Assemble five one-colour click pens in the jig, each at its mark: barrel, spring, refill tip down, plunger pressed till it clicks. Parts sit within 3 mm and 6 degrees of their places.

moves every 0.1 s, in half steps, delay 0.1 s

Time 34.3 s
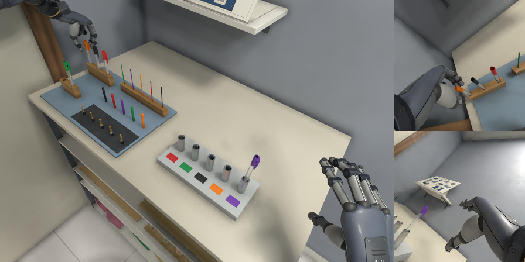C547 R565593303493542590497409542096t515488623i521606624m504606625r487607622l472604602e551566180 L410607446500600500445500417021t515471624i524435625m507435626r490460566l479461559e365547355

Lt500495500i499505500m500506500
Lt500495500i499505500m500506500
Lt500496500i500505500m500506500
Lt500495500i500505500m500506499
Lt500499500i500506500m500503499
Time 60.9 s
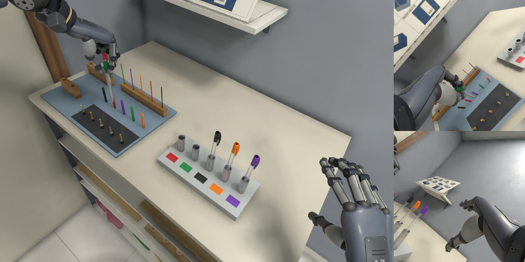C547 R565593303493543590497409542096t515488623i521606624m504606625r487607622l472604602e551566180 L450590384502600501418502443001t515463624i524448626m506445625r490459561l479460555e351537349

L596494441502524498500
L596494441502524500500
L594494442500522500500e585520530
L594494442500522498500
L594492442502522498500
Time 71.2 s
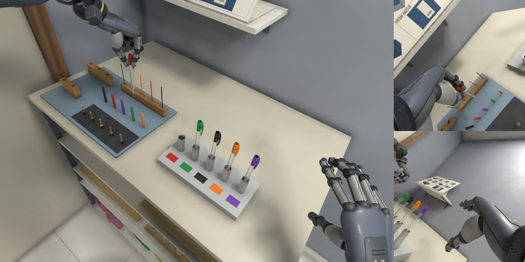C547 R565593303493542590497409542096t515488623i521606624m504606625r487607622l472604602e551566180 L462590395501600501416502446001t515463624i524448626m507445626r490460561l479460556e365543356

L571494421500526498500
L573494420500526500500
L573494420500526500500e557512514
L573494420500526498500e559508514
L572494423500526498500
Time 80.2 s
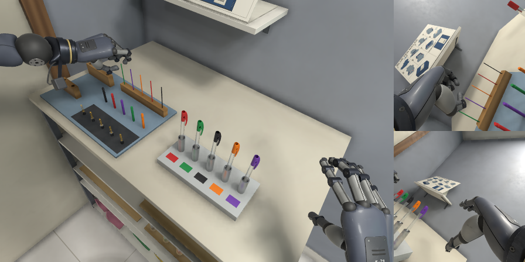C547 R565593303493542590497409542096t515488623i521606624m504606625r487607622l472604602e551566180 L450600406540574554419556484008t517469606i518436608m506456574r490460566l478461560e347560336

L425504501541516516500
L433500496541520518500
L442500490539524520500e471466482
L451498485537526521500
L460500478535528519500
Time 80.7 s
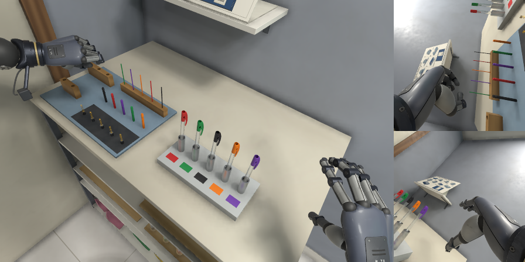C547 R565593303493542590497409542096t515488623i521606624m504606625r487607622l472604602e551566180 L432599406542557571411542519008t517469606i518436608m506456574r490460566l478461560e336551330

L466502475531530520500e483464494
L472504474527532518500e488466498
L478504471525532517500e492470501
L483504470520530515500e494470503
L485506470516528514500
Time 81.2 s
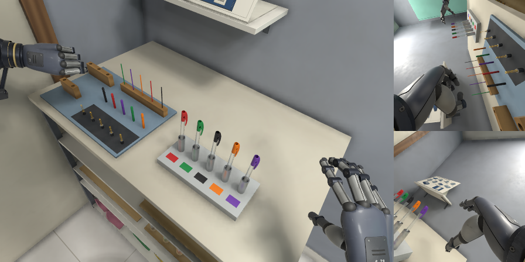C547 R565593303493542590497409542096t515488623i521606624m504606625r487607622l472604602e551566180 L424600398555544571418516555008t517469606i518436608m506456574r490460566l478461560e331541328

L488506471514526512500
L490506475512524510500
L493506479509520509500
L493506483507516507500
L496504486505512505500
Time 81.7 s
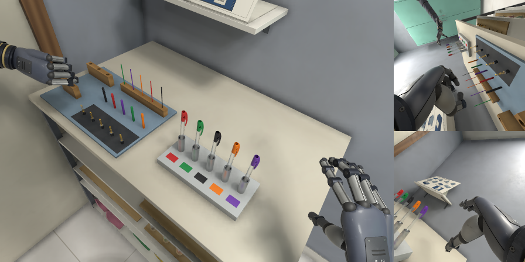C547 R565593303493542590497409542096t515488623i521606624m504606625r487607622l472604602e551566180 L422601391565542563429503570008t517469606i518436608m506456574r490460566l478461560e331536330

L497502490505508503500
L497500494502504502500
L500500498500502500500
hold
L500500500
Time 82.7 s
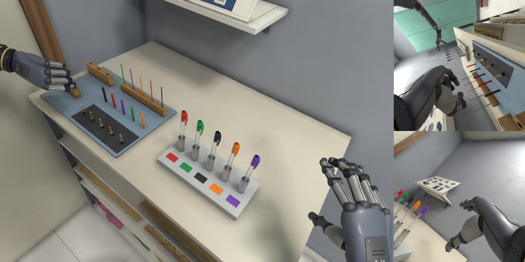C547 R565593303493542590497409542096t515488623i521606624m504606625r487607622l472604602e551566180 L421604390567542561433500574008t517469606i518436608m506456574r490460566l478461560e332536330

L500564498
L500572498
L500570498
L502554498
L502534500
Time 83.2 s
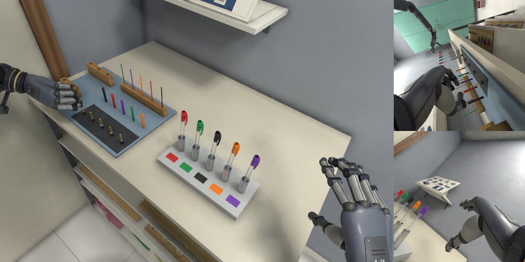C547 R565593303493543590497410542096t515488623i521606624m504606625r487607622l472604602e551566180 L421622389567542561433500574008t517469606i518436608m506456574r490460566l478461560e336554328

L500516500
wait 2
Li500501500
Lt500497499i500503498m500500499r500500499l500500499
Lt500499500i500501500m500500501r501500500l501500500
Lt501497499i501503499m500500499r500500499l501500499
Lt501494498i501506498m500500497r500500497l501500497
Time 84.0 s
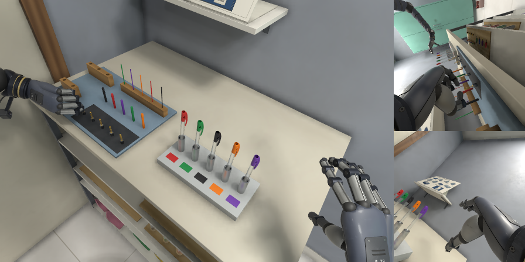C547 R565593303493542590497409542096t515488623i521606624m504606625r487607622l472604602e551566180 L422624389567542561433500574006t517468606i518438607m506456574r490460566l479461559e336556328

Lt501492497i502508496
Lt499502501i499498501m500500502r500500502l500500501
Lm500500502r500500502l500500502
Lm500500502r500500502
L500502500t500502501m500500501l500500501
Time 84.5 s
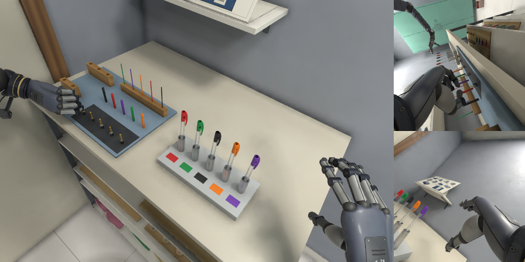C547 R565593303493542590497409542096t515488623i521606624m504606625r487607622l472604602e551566180 L421624389567542561433500574002t518465605i518440607m506457573r490460565l479461559e336556328

L500510502
L500518502
L500520502
L500518502
L500512500
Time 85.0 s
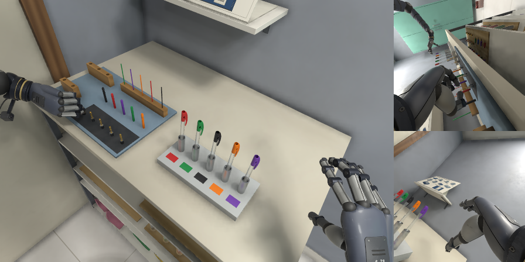C547 R565593303493543590497409542096t515488623i521606624m504606625r487607622l472604602e551566180 L421627390567542561433500574005t518467606i518438608m506457574r490460566l479461559e338559327

hold
hold
Lt500495500i501505500
hold
Li501505500
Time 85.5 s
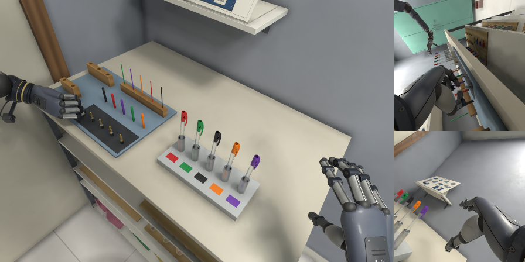C547 R565593303493542590497409542096t515488623i521606624m504606625r487607622l472604602e551566180 L422629390567542561433500574001t518465606i518441608m506457574r490460566l479461559e338560327

Li500505500
Li500505500
Lt500499500i500505500
Lt500498500
Lt500499500i500501500
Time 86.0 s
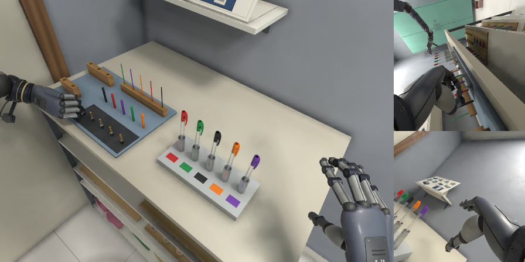C547 R565593303493542590497409542096t515488623i521606624m504606625r487607622l472604602e551566180 L422629390567542561433500574000t518462606i519447608m506457574r490460566l479461559e338560327

Lt500499499i500502499m500500499r500500499l500500499
Li500502498m500500497r500499498l500499498
L500498500t501498499i501503498r500500497
L500494500t500498499m500500497r500500498l500499498
L500486500r500500498
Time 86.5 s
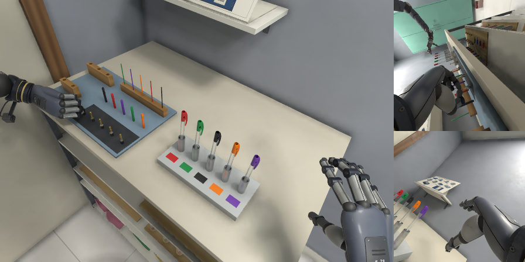C547 R565593303493542590497409542096t515488623i521606624m504606625r487607622l472604602e551566180 L422628390567542561433500574000t518462607i519448608m506457571r490460563l478460558e338560327

L500480500
L498478500
L500484500
hold
hold
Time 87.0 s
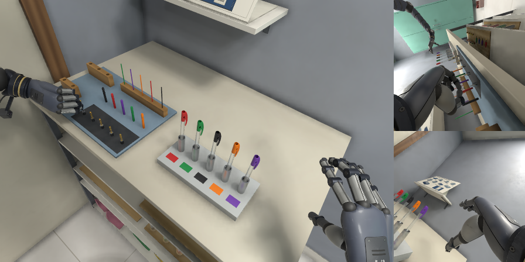C547 R565593303493542590497409542096t515488623i521606624m504606625r487607622l472604602e551566180 L422624390567542561433500574000t517462607i520448608m506457570r490460562l478460556e337556328

L500498500
L507484495
L519470489500500498500
L545466475501502496500
L569468463503502495500
L584470455505504495500
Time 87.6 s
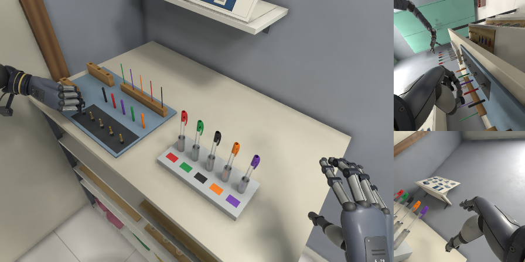C547 R565593303493542590497409542096t515488623i521606624m504606625r487607622l472604602e551566180 L426619387568541561433501574000t517462607i520448608m506457570r490460562l478460556e335553328

L588470453505504495500
L590470450503504493500
L590470450503504493500
L590470452503504495500
L590468452505504495500
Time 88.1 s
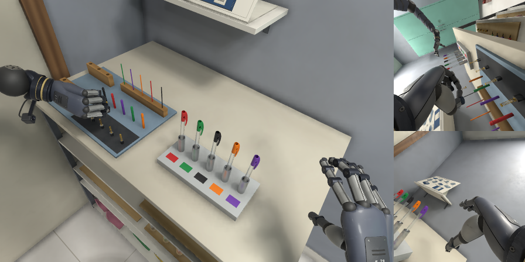C547 R565593303493543590497409542096t515488623i521606624m504606625r487607622l472604602e551566180 L450611375572535560435501576000t517462607i520448608m506457570r490460562l478460556e339558330

L588468453505504493500t501497499i500501500m500500499l501500499
L588470451503506493500
L588470451503506495500
L590470452503504495500
L590470452503504493500
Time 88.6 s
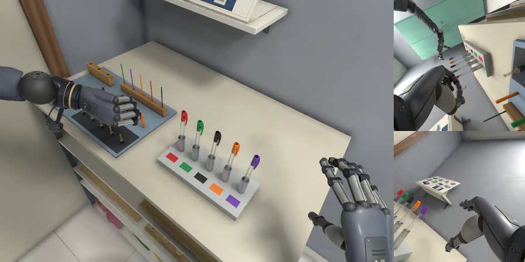C547 R565593303493543590497409542096t515488623i521606624m504606625r487607622l472604602e551566180 L474603361576529559439501579000t518462607i519448609m506457569r491460562l479460556e349563337

L590468450505504493500
L588470451505504495500
L588472451503506495500
L590476452503506493500
L592480452503504495500
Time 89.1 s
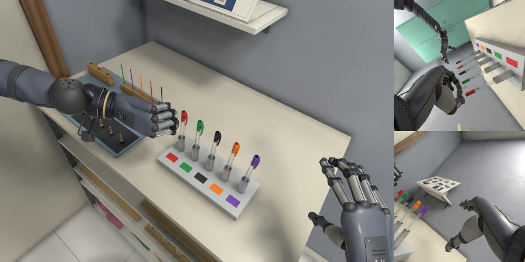C547 R565593303493543590497409542096t515488623i521606624m504606625r487607622l472604602e551566180 L498594348579523557441501581000t518462607i519448609m506457569r491460562l479460556e370563350

L592484450503504495500
L592486450505504495500
L592490450505504493500
L592492450503504493500
L584494453503504495500
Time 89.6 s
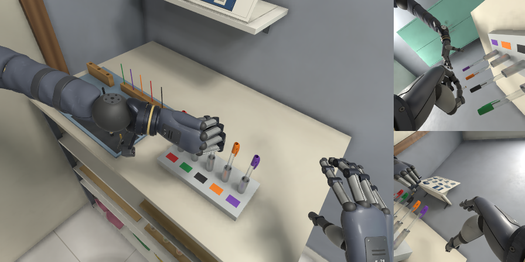C547 R565593303493543590497410542096t515488623i521606624m504606625r487607622l472604602e551566180 L523590335582516555444500583000t518462607i519448609m506457569r491460562l479460556e396567353

L573496459503504495500
L552498470
L534500481502502498500
L515498492
hold
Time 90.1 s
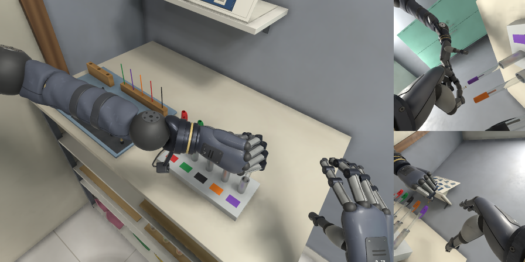C547 R565593303493542590497409542096t515488623i521606624m504606625r487607622l472604602e551566180 L541589325584512553446500584000t518462607i519448609m506457569r491460562l479460556e414571349

L498500500
hold
hold
L499506496503500504500e507486509
L499512494507500505500
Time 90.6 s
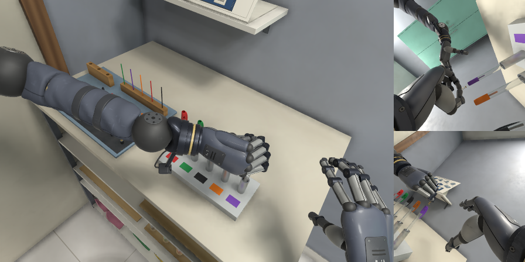C547 R565593303493542590497409542096t515488623i521606624m504606625r487607622l472604602e551566180 L541589325584512553447500585000t518462607i519448609m506457569r491460562l479460556e414572349

L499514496
L498516498502500502500
L496514501
L494510501
L496506503
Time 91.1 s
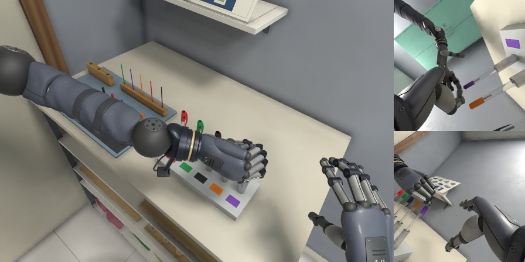C547 R565593303493542590497409542096t515488623i521606624m504606625r487607622l472604602e551566180 L540593324584512553447496585000t518462607i519448609m506457569r491460562l479460556e415571349

hold
hold
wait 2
Lt500499499m500500501
Ll500500501
Lr499500501
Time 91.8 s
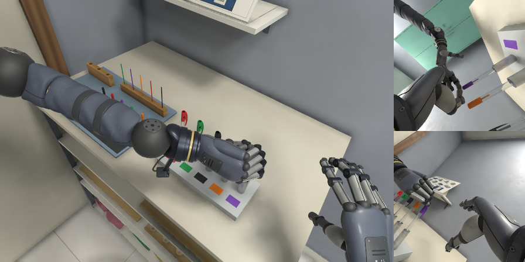C547 R565593303493542590497409542096t515488623i521606624m504606625r487607622l472604602e551566180 L540594324584512553447496585000t518462606i519448609m506457569r491460562l479460556e414572349

Lm500500501
Lr500500501l500501501
Lm500500501r500500501
Lt500499500m500500501
Li500501499
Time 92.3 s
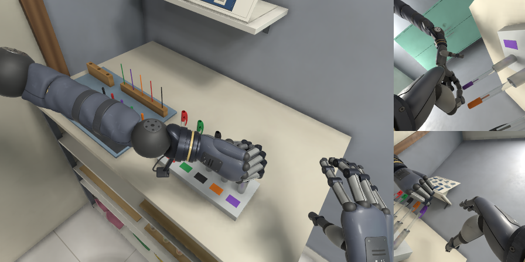C547 R565593303493542590497409542096t515488623i521606624m504606625r487607622l472604602e551566180 L540594324584512553447496585000t518462606i519448609m506457571r490460563l478461557e414572349

Lt500499500
Lt500501500i500499500m500500499
Lt500502499i500498500
Lt500504500i500496500
Lt500507501i499491500m500500501r500500501l500500501
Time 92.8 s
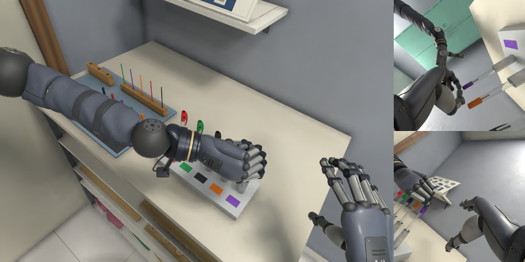C547 R565593303493542590497409542096t515488623i521606624m504606625r487607622l472604602e551566180 L540594324584512553447496585000t518463606i519446608m506457570r490460563l478461557e414572349

Lt500504501m500500503r500500502
Lt500502500l500500502
Lm500500502
Lr500500501l501500501
Lm500500501
hold
Li500500499
L498498500
L492488503
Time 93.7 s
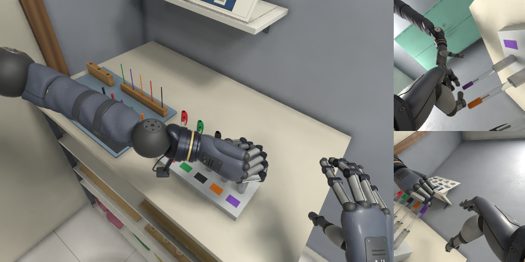C547 R565593303493542590497409542096t515488623i521606624m504606625r487607622l472604602e551566180 L540594324584512553447496585005t518468606i518438608m506457574r490460566l479461560e414572349

L483480509
L460484520498498502500
L436494534495496505500
L415498543495496505500
L404500549495496505500
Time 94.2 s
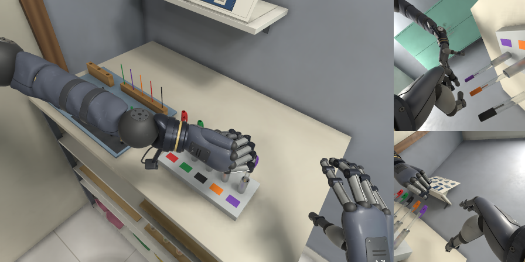C547 R565593303493542590497409542096t515488623i521606624m504606625r487607622l472604602e551566180 L532591329583515554446496584005t518468606i518438608m506457574r490460566l479461560e407568353

L402502551495496505500
L404502550495494507500
L406510548495494507500
L406516550495496505500
L406528548495496505500
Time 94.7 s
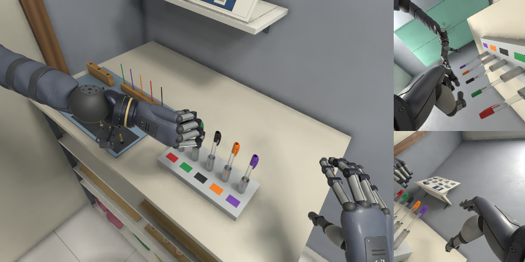C547 R565593303493542590497409542096t515488623i521606624m504606625r487607622l472604602e551566180 L504593343579523557442498581005t518468606i518438608m506457574r490460566l479461560e374561353

L408534548495496505500
L410536548495496505500
L410538548495494505500
L412540547495494507500
L412540547495496507500
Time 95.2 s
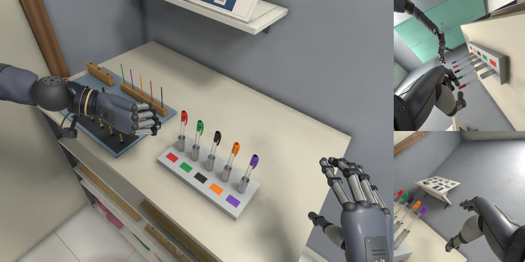C547 R565593303493542590497409542096t515488623i521606624m504606625r487607622l472604602e551566180 L481601355576529558439499579005t518468606i518438608m506457574r490460566l479461560e355562343

L410538548495496505500
L408538548495494505500e452502448
L410538548497494505500e461498457
L410540548497494505500
L412538547495494505500
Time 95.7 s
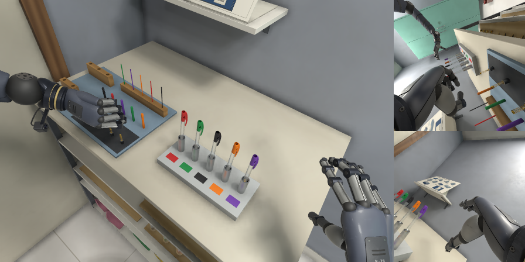C547 R565593303493542590497409542096t515488623i521606624m504606625r487607622l472604602e551566180 L455612369572536560436499577005t518468606i518438608m506457574r490460566l479461560e340561328

L412538547495494507500
L418536544495496507500
L429532537497496505500
L448524528498496502500
L468518517498498502500
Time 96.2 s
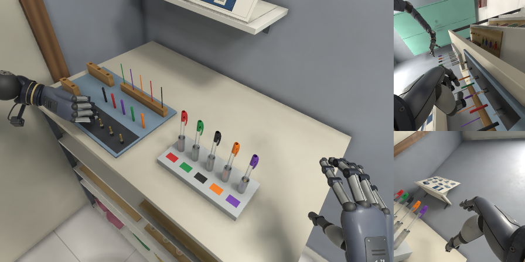C547 R565593303493542590497409542096t515488623i521606624m504606625r487607622l472604602e551566180 L433622381568541561433500574005t518468606i518438608m506457574r490460566l479461560e336558325

L485508508
L496502503
hold
hold
L502510502
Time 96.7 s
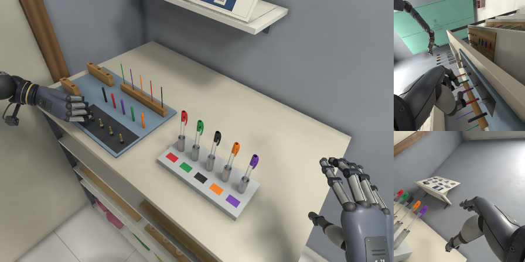C547 R565593303493542590497409542096t515488623i521606624m504606625r487607622l472604602e551566180 L430624382567542561433500574005t518468606i518438608m506457574r490460566l479461560e336558325

L502520502
L502524502
L502522500
hold
L500504500
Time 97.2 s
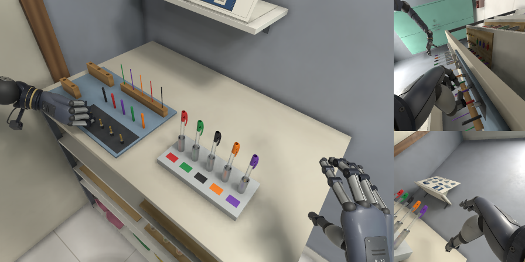C547 R565593303493543590497409542096t515488623i521606624m504606625r487607622l472604602e551566180 L431629383567542561433500574005t518468606i518438608m506457574r490460566l479461560e338562325

hold
Lt500495500i500505500
hold
Li500505500
Li501505500
Lt500499500i501505500
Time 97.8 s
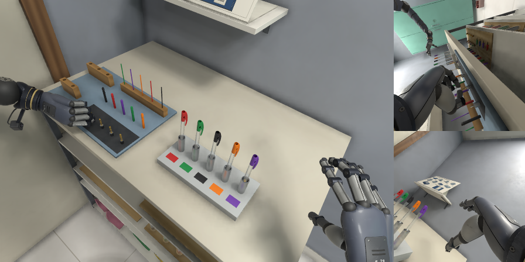C547 R565593303493543590497409542096t515488623i521606624m504606625r487607622l472604602e551566180 L431629383567542561433499574000t518464607i518443608m506457574r490460566l479461560e338563325

Lt500499500i501505500
Lt500498500i500503500
Lt500500499i500501499
Lt500499499i500501499m500500498r500500498l500500498
Lt500498499i500502499m500500497r500500497
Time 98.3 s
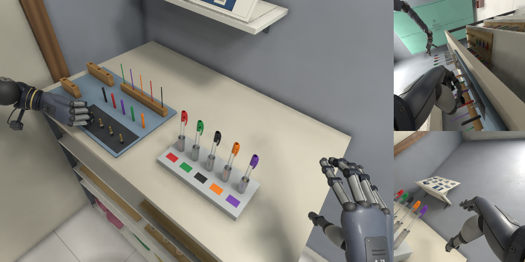C547 R565593303493542590497409542096t515488623i521606624m504606625r487607622l472604602e551566180 L431629383567542561433499574000t517462607i519448608m507457574r490460566l479461560e338563325

L500496500l500500498
L500492500m500500498r500499498l500499498
L500484500m500500498
L500476500r500499499
L500478500r500500499
